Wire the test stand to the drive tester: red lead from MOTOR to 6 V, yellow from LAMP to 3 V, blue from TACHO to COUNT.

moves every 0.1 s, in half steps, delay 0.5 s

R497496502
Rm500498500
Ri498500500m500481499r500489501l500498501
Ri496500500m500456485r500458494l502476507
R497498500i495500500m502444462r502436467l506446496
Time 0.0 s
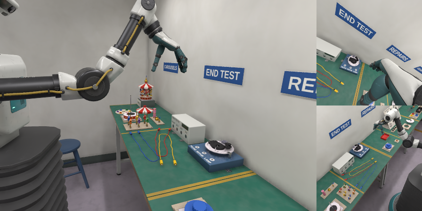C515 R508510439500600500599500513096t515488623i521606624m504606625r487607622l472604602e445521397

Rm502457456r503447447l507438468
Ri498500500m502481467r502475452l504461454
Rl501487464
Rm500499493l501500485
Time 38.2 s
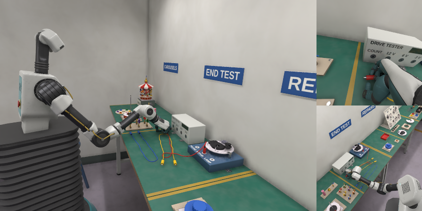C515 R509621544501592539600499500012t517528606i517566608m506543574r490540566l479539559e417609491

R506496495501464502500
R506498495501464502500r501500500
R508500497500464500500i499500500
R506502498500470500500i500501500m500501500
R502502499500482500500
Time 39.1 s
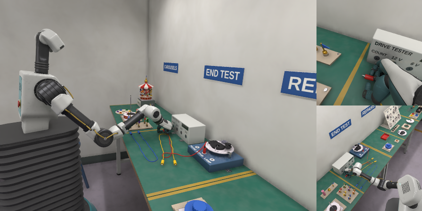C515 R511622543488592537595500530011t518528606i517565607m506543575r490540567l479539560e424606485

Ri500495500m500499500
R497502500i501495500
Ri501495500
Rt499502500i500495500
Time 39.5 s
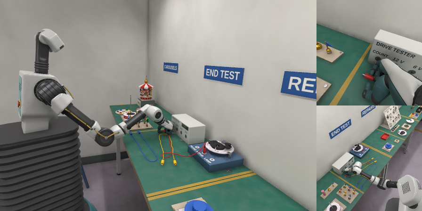C515 R511622543486592537594500535012t518528606i518566607m506544575r491540567l479539560e426604484

Rt499499500i500499500
Rt499501499i500498499m500500498r500500498l500500499
R497500500t500502498i501497498m500500497r500500497l500500497
R497494500m500500497
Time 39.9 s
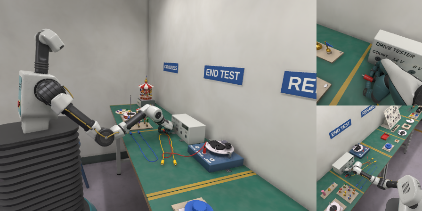C515 R511622543486592537594500535004t518532607i518560608m506543575r491540567l479539560e426604484

R497486500t500504499i501496499m500500497r500500497
R497476500t500502499m500500497r500500497l500500498
R497474500t500501500i500497499m500500497l500500498
R497480500m500500497r499501498l500501498
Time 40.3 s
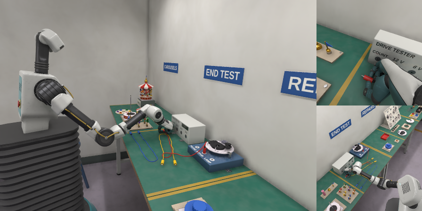C515 R511622543486592537594500535003t518532606i518558608m506543574r491540566l479539559e426604484

R496488501m500501498
hold
hold
R498496501
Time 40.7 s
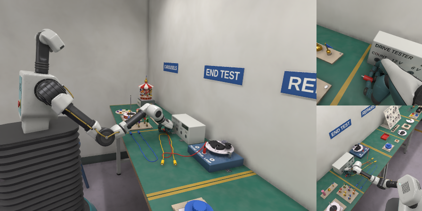C515 R511620543486592537594500535002t518533606i519558608m506543570r491540562l479539556e426604484

hold
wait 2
R498472494m500500501
R499448488500504500500t500502498m500499500r500501499
R499442478500518500500i501496498m500500499l500500499
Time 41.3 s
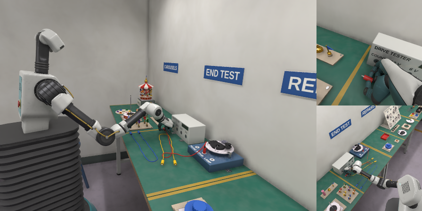C515 R511618543486592537594500535003t518533606i518558608m506544567r490541560l478540554e427603484

R499462474500532500500r500501498
R497478472500540500500t500502499m500501498
R500486476500542500500l501500499
R498490477500542500500
R499492478500542500500
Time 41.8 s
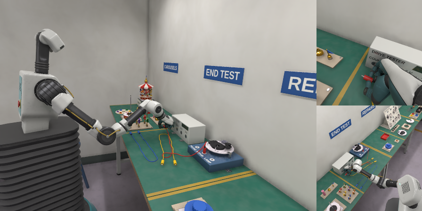C515 R511612541487592537594500533002t518533606i518558608m506544568r490541560l478540554e428602483

R498494477500542500500
R499496478500542500500
R500498476499542498500
R500498476499540498500
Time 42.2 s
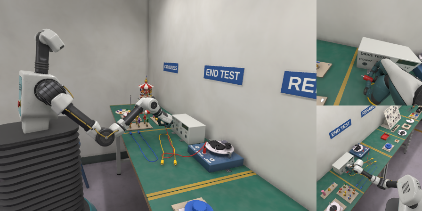C515 R512608536497592540600500506003t518534606i519558608m506545566r490542559l478540553e426604484

R500498476500540500500
R501500477500542500500
R501500477500542500500
R502500479500542500500
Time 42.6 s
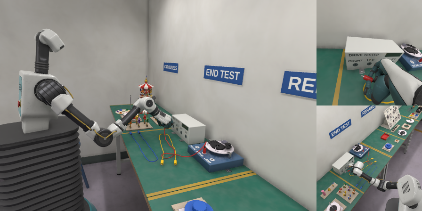C515 R513608531509592539597500477003t518534606i519558608m506545565r490542559l479540553e423606487

R502500479500540500500
R504502478500540500500
R504502478500542500500
R505502479500542500500
